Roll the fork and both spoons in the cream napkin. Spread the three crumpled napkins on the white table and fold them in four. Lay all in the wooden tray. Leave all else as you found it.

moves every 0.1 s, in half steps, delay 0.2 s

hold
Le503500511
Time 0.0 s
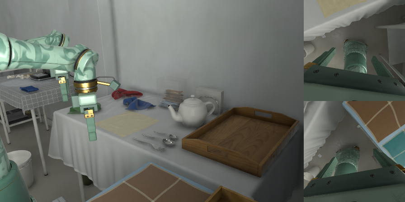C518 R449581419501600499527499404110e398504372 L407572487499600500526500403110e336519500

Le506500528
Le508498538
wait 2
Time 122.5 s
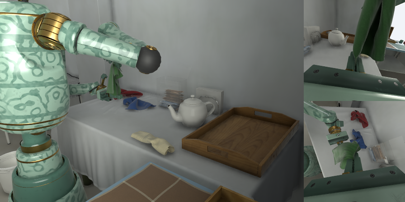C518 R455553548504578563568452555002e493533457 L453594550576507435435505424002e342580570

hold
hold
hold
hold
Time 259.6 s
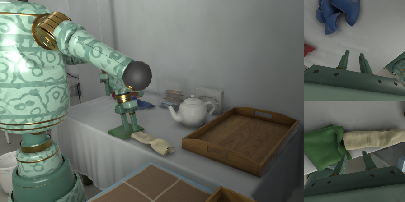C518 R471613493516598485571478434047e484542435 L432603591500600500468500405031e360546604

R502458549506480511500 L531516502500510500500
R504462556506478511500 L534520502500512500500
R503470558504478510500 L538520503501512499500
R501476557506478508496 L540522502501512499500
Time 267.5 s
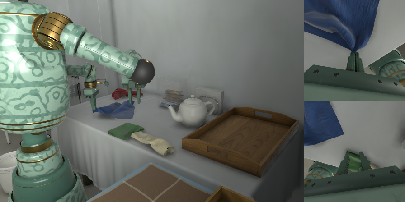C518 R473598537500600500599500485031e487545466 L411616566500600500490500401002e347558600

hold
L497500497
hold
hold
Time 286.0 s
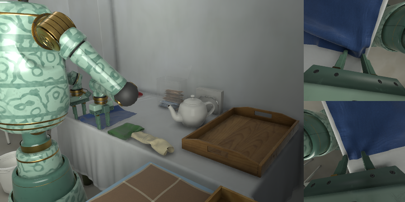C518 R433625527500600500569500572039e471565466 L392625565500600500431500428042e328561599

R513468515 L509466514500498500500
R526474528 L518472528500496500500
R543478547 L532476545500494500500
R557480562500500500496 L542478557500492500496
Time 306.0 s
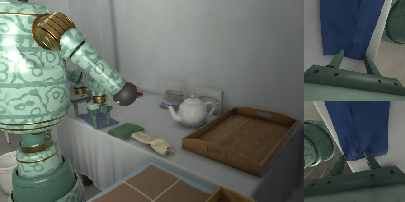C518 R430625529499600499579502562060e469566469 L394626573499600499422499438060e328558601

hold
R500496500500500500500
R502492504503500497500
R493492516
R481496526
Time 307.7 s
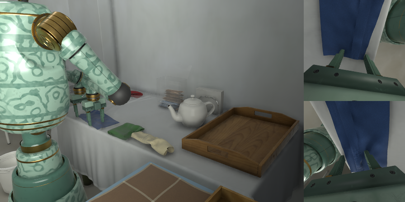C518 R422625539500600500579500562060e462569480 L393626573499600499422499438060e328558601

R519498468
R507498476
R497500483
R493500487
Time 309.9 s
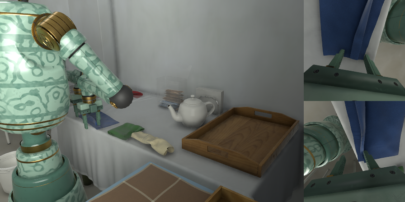C518 R420623526500600500578500562049e465569471 L393626573499600499422499438060e328558601

R491500492
R491502492500500500495
R493502493
R493502496
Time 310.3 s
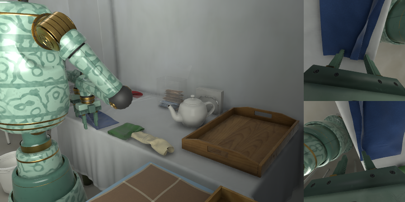C518 R418623525500600500578500562039e465569470 L393626573499600499422499438060e328558601

hold
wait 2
R500502500
R501506499
R501508499
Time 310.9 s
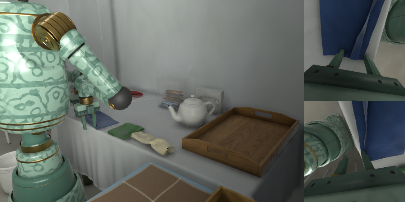C518 R417624524500600500579500562040e464570470 L393626573499600499422499438060e328558601

R501506499
R499504499 L500498497501500501500
L506492494503500500497
L507492487501500499500
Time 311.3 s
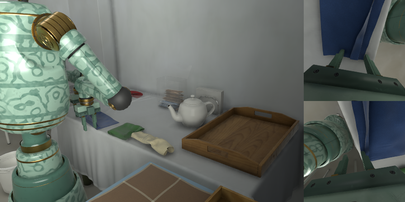C518 R417625524500600500579500562040e464570469 L393626573499600499422499438060e328558601

L505496480
L499500475
L494500475500500500495
L490498476
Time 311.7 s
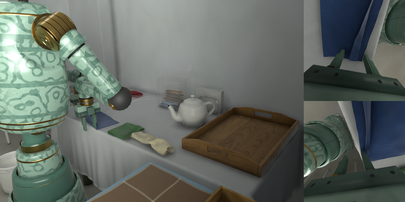C518 R417625524500600500579500562040e464570469 L394625570500600500422500438057e330559601

L485498481500500500496
L485498483
L486498486500500500497
L486498486
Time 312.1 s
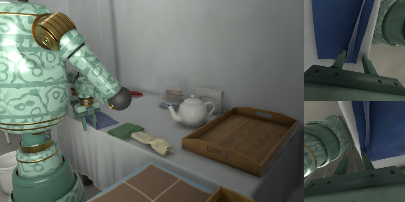C518 R417625524500600500579500562040e464570469 L392624565500600500422500438048e329560600

L486498486500500500497
L486500486
L486502486
L487502488
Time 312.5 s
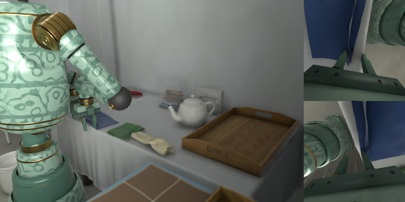C518 R417625524500600500579500562040e464570469 L389624562500600500422500438042e328561599

L490504490
L494506494
L496508496500500500497
L497506497
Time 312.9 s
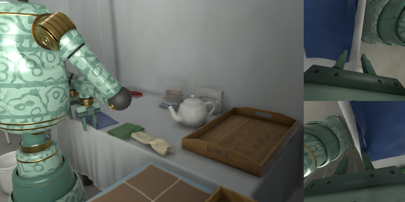C518 R417625524500600500579500562040e464570469 L387625560500600500422500438042e326561599

L497506497
hold
hold
hold
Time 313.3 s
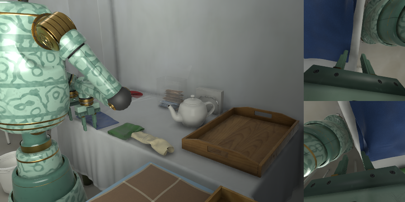C518 R417625524500600500579500562040e464570469 L386626559501600500422501438039e326562598

hold
hold
R500488500
R500476500
R501472501
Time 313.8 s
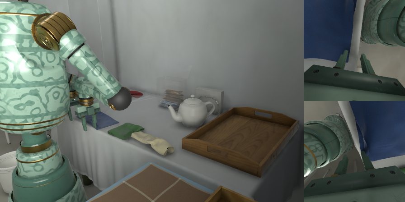C518 R417625524500600500579500562040e464570469 L386626559501600501422501438039e325562598

R504474501500500500505
R517484508
R531496516500500500505
R539504520
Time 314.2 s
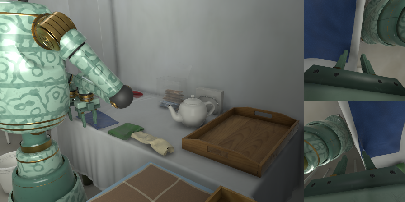C518 R418620524500600500578500562045e466569471 L386626559501600501422501438039e325562598

R537504519
R523502511
R509500503
hold
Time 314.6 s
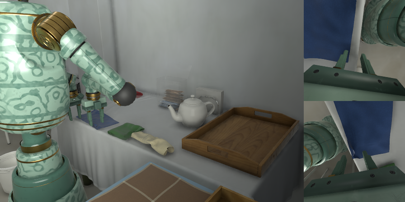C518 R426620528500600500579500562050e469566471 L386626559501600501422501438039e325562598

hold
R494506500
R492514500
R487518499
R487518496500500500497
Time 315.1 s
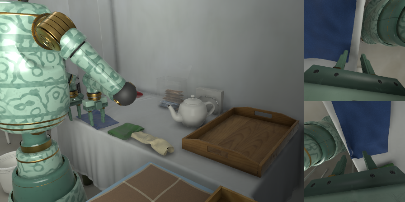C518 R426621528500600500579500562050e469566470 L386626559501600501422501438039e325562598

R486512492
R487504488500500500497e490510487
R487500485
R487502485
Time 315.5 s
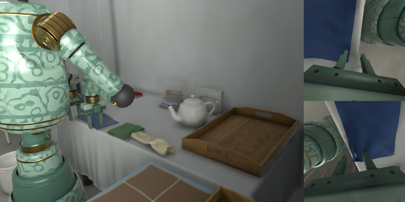C518 R423624527500600500579500562047e466568470 L386626559501600501422501438039e325562598

R486502486
R487500488500500500497
R487500488
R490502487
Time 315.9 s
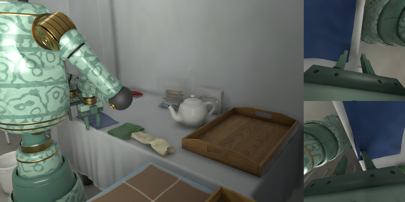C518 R420625524500600500578500562045e465570468 L386626559501600501422501438039e325562598

R490500490
R493498493
R497488497
R500478500500500500497
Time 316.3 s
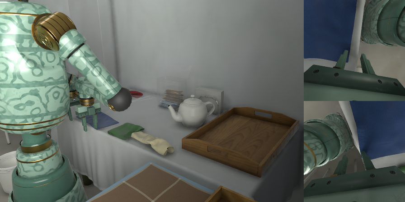C518 R418625522500600500578500562042e464570467 L386626559501600501422501438039e325562598

R500470500500500500497
R500472500
R500484500
R500494500
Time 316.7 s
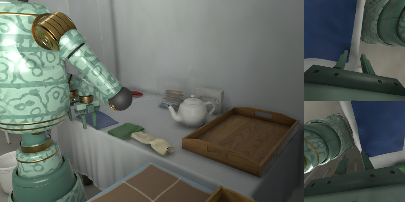C518 R417621521500600500578500562039e465570468 L386626559501600501422501438039e325562598

hold
hold
R503498500 L499500499
R504494498 L499494499
R507490498 L500486500499498501500
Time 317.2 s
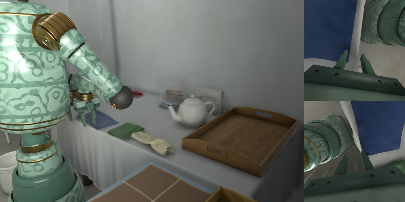C518 R417619521500600500578500562039e466569468 L386626559501600501422501438039e325562598

R511486497 L501480501
R516482498 L501478501500496500500
R518480498500500500497 L501478501500496500500
R520480497 L503484503500494500500
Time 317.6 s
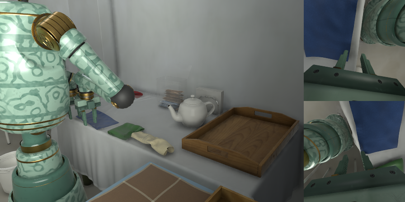C518 R419617521500600500579500562039e467568468 L386623559500600500422500437039e326561599

R521480495 L504488504500490500500
R524482495 L504490507500484500500
R524482495 L507490510500478500497
R524484495 L507490513500472500500
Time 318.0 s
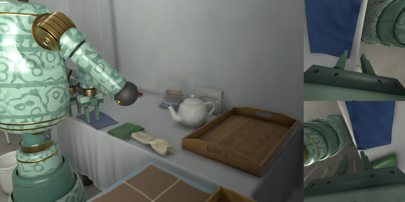C518 R423612520500600500579500562036e471565467 L387620560500600500426500433039e326560600

R528486494 L509490514500468500500
R534484494500502500500 L509492517500466500500
R538482492 L512492517500464500500
R542484491500502500500 L512492517500462500500
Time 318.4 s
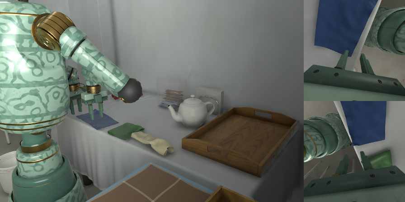C518 R429609519500600500579500562036e475561465 L389618563500600500440500420036e327559601

R547484492500502500500 L510494518500462500500
R551482490500504500500 L509496517500464500500e500502497
R552482489 L510496515500466500497
R552484489500504500500 L507498513500468500500
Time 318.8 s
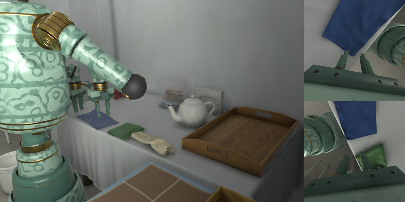C518 R438605518500600500579500561036e480556459 L391616567500600500464500407036e328558602

R555484489500504500497 L507498513500470500500
R555484489499504499500e512476467 L507500510500470500500
R555484489500504500500e509478467 L507502510500472500500
R555484489500504500500 L506504511500470500500
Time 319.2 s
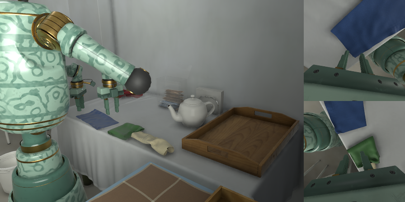C518 R449602515500600500581500558034e484550452 L393616570500600500488500401033e328558601

R555484489500504500500 L506504511500470500500
R552484489500504500500 L507504510500470500500
R551486488 L506506508501470501500
R548488490499504499500 L504508510501470501500
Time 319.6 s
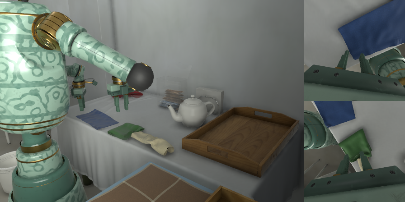C518 R461598513499600500583500556033e486544445 L394617572500600500510500401033e328559601

R545488491 L506508511503470500500
R541490492500504500500 L506508511503472500500
R535490492 L506506508500472500500
R532492492501502499500 L504506507500474500500
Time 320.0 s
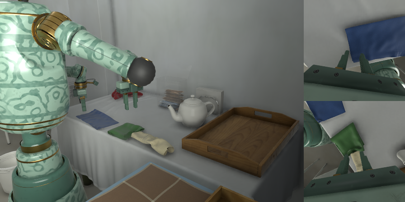C518 R472595511500600500584500554033e487540441 L396618574499600501533502406033e329559601

R528492494501502499497 L504506507503476500500
R521494495 L504506507503478500500
R514496497 L503506506500482500497
R507498498 L503506506500484500497
